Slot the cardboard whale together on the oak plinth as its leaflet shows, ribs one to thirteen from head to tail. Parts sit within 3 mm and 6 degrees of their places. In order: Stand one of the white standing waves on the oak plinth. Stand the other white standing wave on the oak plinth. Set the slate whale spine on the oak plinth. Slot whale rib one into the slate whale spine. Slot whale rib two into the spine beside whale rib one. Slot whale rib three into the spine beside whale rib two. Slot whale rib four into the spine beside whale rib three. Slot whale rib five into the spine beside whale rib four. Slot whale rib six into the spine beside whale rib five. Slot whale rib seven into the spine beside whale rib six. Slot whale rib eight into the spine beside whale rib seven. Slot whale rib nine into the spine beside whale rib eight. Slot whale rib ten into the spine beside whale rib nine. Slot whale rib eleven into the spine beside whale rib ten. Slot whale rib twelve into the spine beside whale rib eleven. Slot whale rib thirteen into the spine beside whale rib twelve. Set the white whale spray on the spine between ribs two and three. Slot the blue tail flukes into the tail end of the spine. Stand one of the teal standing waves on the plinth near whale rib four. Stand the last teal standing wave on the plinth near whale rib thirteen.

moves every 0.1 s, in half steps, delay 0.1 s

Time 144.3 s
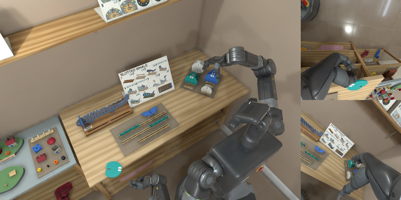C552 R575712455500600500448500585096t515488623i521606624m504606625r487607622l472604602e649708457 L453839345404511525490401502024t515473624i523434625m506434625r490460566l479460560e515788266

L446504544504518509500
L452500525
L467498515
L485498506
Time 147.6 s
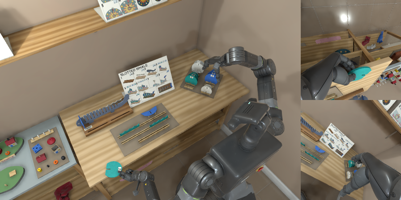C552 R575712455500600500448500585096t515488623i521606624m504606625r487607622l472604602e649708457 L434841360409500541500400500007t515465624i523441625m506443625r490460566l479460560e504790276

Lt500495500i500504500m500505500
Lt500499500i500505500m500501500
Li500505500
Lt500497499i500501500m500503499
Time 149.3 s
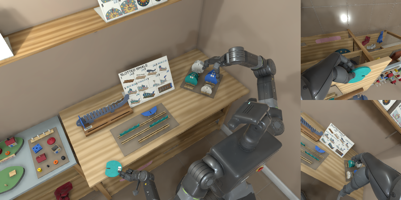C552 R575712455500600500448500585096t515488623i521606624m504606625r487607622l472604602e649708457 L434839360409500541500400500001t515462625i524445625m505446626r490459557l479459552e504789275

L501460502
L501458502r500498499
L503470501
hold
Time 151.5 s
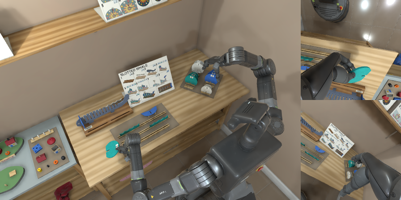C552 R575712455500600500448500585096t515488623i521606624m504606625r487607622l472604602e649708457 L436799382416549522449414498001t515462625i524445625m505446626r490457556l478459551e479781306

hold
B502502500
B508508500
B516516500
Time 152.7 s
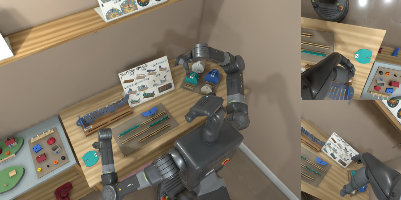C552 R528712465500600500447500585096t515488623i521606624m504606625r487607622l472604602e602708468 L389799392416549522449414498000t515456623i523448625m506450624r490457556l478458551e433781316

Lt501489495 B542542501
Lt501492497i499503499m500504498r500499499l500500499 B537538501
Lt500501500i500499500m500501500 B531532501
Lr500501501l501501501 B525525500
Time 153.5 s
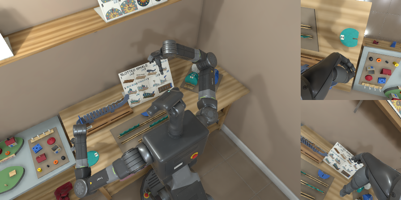C552 R499712472500600500447501585096t515488623i521606624m504606625r487607622l472604602e574709474 L360800398416549521449414498000t515458624i523447625m506449625r490458559l479459553e404780322

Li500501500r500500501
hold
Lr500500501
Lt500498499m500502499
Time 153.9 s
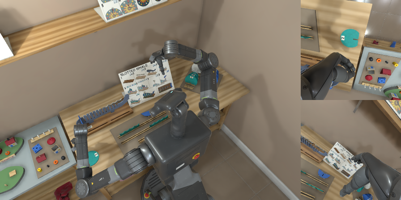C552 R500712471500600500447500585096t515488623i521606624m504606625r487607622l472604602e573708474 L361799398416549521449414497000t515457624i523447625m506449625r490458560l479460554e404781322

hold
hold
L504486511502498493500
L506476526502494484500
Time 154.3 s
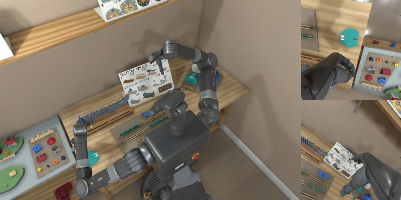C552 R499712471500600500447500585096t515488623i521606624m504606625r487607622l472604602e573708474 L361799398416550521448415497000t515458624i523447625m506449625r490458560l479460555e404781323

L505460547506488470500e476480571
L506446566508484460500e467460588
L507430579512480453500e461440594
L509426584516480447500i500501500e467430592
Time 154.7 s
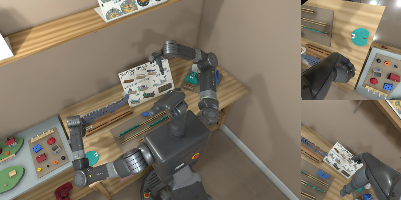C552 R499712472500600500447500585096t515488623i521606624m504606625r487607622l472604602e573708474 L362790410429569516429430487000t515458624i523447625m506449625r490458560l479460555e398774338

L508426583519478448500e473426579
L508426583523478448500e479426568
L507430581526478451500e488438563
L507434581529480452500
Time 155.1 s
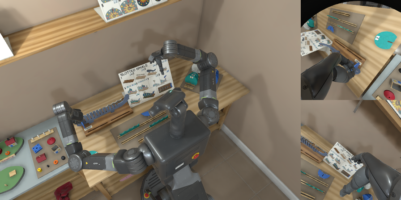C552 R499712472500600500447500585096t515488623i521606624m504606625r487607622l472604602e573708474 L364777426455587519413462467000t515458624i523447625m506449625r490458560l479460555e394760353

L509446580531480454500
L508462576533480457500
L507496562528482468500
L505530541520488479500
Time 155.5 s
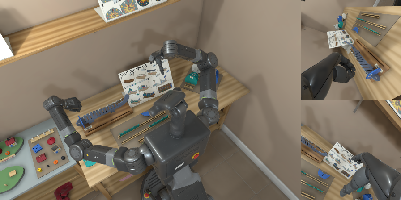C552 R499712472500600500447500585096t515488623i521606624m504606625r487607622l472604602e573708474 L366770442478592533413496451000t515458624i523447625m506449625r490458560l479460555e396757364

L505542519511494489500
L502532506
L502514499
hold
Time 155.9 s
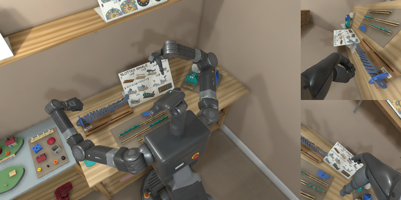C552 R499712472500600500447500585096t515488623i521606624m504606625r487607622l472604602e573708474 L367777445482591536414503449000t515458624i523447625m506449625r490458560l479460555e397761364

hold
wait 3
L503496497
hold
hold
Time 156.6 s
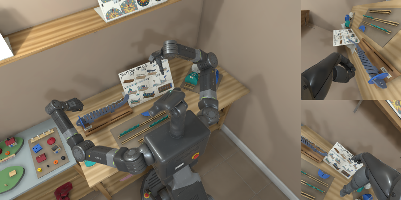C552 R499712472500600500447500585096t515488623i521606624m504606625r487607622l472604602e573708474 L367777444481591536414503449000t515458624i523447625m506449625r490458560l479460555e397761363

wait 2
Lt500507502i501490502m500496501r500501501
Lt497528504i503464502m501474504r499501515l501503504
Lt501558496i503439492m502441498r497482544l501499528
Lt499564485i497439482m498432485r494439551l496469549
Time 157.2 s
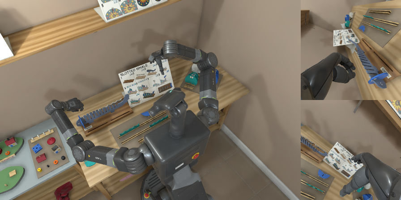C552 R499712472500600500447500585096t515488623i521606624m504606625r487607622l472604602e573708474 L367777444481591536414503449029t514474627i526425628m507434628r490461569l480462557e397761363

Lt500549481i495459481m497447479r497414528l488427535
Lt497527484r500429501l490417500
Lt500511491i498492494l496447483
Lr501488493l501481486
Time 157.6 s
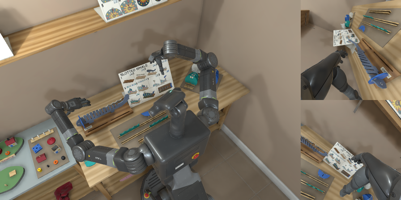C552 R499712472500600500447500585096t515488623i521606624m504606625r487607622l472604602e573708474 L367777444482591536414503449096t513533609i522373609m504371609r487376609l469387595e397761363

L502496499t502498503i500502503m500503503r500502502l503502503
L502488499t501490508i500509508m500509508r500509508l502509509
L503480497500498500500t500489509i500513510m500512510r500511509l501506506
L508476486499488498500t500489507i500508506m500512509r500510508l500505504
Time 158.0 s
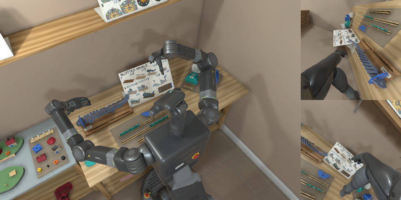C552 R499712472500600500447500585096t515488623i521606624m504606625r487607622l472604602e573708474 L367776445481591536414503449096t515530612i521376613m504375614r487377611l471385594e397761364

L510480470497476497500i500507504m500506504r500505504
L513508450492460495500t500499502i500502501m500501500r500503502
L517538433490448491500t500503498i500505502m500501500
L521560426489442489500i500502501m500502501
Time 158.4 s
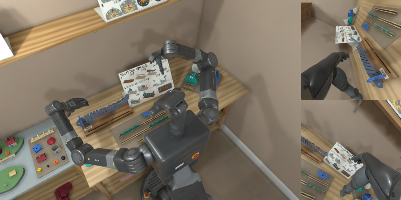C552 R499712472500600500447500585096t515488623i521606624m504606625r487607622l472604602e573708474 L368776438477593529426503433096t515522618i521384618m504383619r487384616l472391599e397768352

L521564426491440488500t500499500i500501501
L519568426493438488500t500496502i500499500m499500500
L519572426493438488500t500491503i500503501m500502500
L519572426495438487500t500499500i500500501m500500501
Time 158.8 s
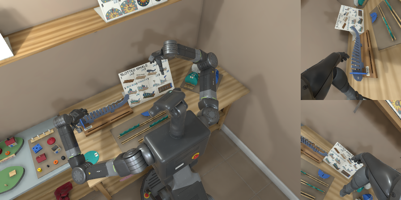C552 R499712472500600500447500585096t515488623i521606624m504606625r487607622l472604602e573708474 L372789422476596514460503408096t515521618i521385619m504385620r487384617l472391599e400777330

L518572424497438486500t500498501i500501501m500501501
L518572424499438485500t500495502i500503501m500502501
L519576422498438484500t500501500i500500499m500499500
L518576424499440485500i500498499m500499500
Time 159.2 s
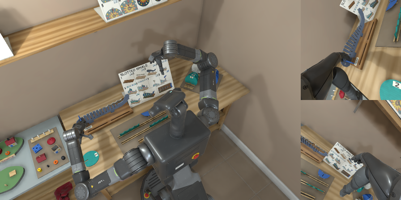C552 R499712471500600500447500585096t515488623i521606624m504606625r487607622l472604602e573708474 L375804407482598503501503400096t515516620i521389620m504387621r487384617l472391599e409782311

L518578424501440485500e571544439
L518580424503438486500e582554447
L516584425503440486500e590556455
L514582441503454490500
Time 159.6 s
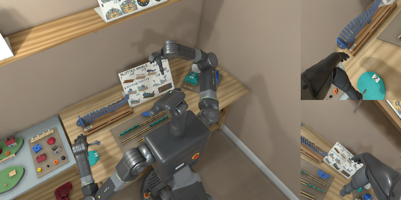C552 R499712471500600500447500585096t515488623i521606624m504606625r487607622l472604602e573709474 L378820392492600499542503409096t515520618i521385619m504385621r487384617l472391599e424791300

L511574462502470493500
L506554483499484498500
L502534495
L501514502
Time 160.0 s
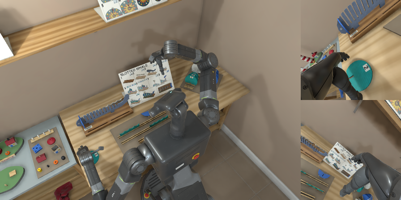C552 R500712471500600500447500585096t515488623i521606624m504606625r487607622l472604602e573708474 L380833385496600500559502419096t515520618i521385619m504385621r487384617l472391599e433796298

hold
hold
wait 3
L501500502
hold
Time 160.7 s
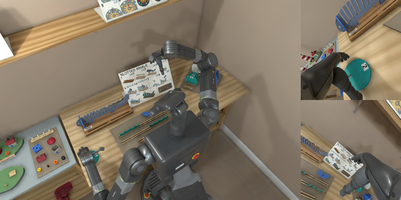C552 R500712471500600500447500585096t515488623i521606624m504606625r487607622l472604602e573708474 L380834385496600499559502419096t515520618i521385619m504385621r487384617l472391599e433797298

hold
L501498502
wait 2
L500510500500504500500
L497522499501506497500
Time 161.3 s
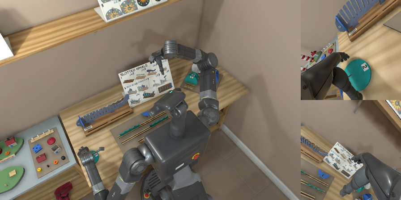C552 R500712471500600500447500585096t515488623i521606624m504606625r487607622l472604602e573708474 L380835385496600499559502419096t515520618i521385619m504385621r487384617l472391599e433797298

L497524499
L500518500500502500500
hold
hold
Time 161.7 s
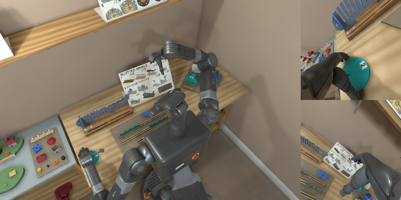C552 R499712471500600500447500585096t515488623i521606624m504606625r487607622l472604602e573708474 L380839385496600499557502418096t515520618i521385619m504385621r487384617l472391599e434797298

L500498500
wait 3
Lt500497502i500503502m500503502r500503502l500507504
Lt500495503i500505503m500506503r500505503l500508505
Lt500495503i500506503m500506503r500505503
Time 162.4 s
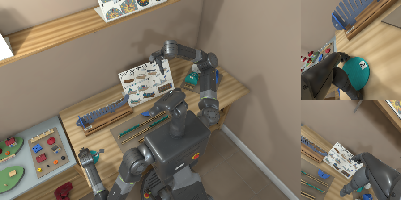C552 R500712471500600500447500585096t515488623i521606624m504606625r487607622l472604602e573708474 L380839385496600500557502418096t515518620i521388621m504387622r487387618l473398604e434797298

Lt500495503i500506503m500506503r500505503l499504502
Lt500495502i500505502m500506502r500505502l500505503
Lt500493503i500504502m500507502r500505502l500505502
Lt500493502m500507501r500505501l500505502
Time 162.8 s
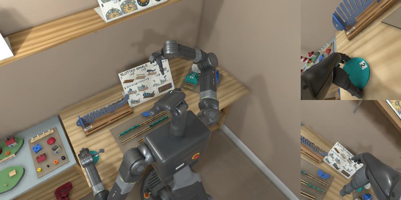C552 R500712471500600500447500585096t515488623i521606624m504606625r487607622l472604602e573708474 L380838385496600500557502418096t515515622i521393623m504391624r487393621l473406607e434797298

Lt500498501i500498499r500506500l500503501
Ll500507502
Lt501497501i500501501m500499500r500501500l499493497
Ll499488495
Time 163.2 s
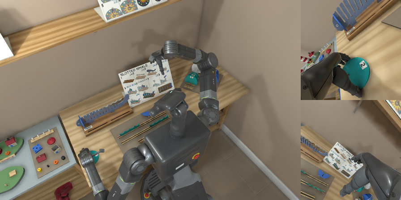C552 R500712471500600500447500585096t515488623i521606624m504606625r487607622l472604602e573708474 L380838385496600500557502418096t515514622i521392623m504393624r488399621l473411609e434797298

hold
Lt500497501m500501500
hold
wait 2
L508502493500510500500
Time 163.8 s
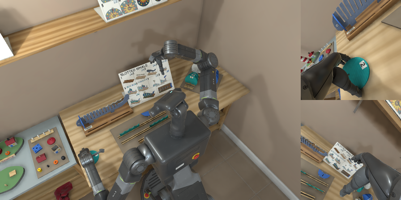C552 R500712471500600500447500585096t515488623i521606624m504606625r487607622l472604602e573708474 L380838385496600500557502418096t515513623i521392623m504392624r487398622l472398604e434797298

L513502484500520500500
L516502479499526498500
L515502477499528498500
L517502476500528500500
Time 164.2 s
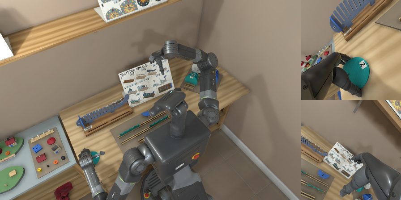C552 R500712471500600500447500585096t515488623i521606624m504606625r487607622l472604602e573708474 L382838382496600500546502411096t515513623i521392623m504392624r487398622l472398604e432792292

L519502476500530500500
L520502475500530500500
L519502476500532500500
L520502475500532500500
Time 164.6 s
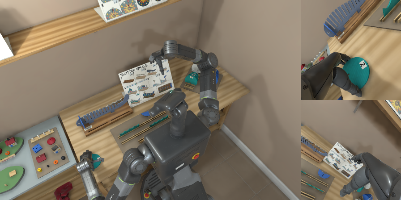C552 R500712471500600500447500585096t515488623i521606624m504606625r487607622l472604602e573708474 L385838378496600501527502404096t515513623i521392623m504392624r487398622l472398604e430785286

L520502473500532500500
L520502473499534498500
L520502473499534498500
L520502475500534500500
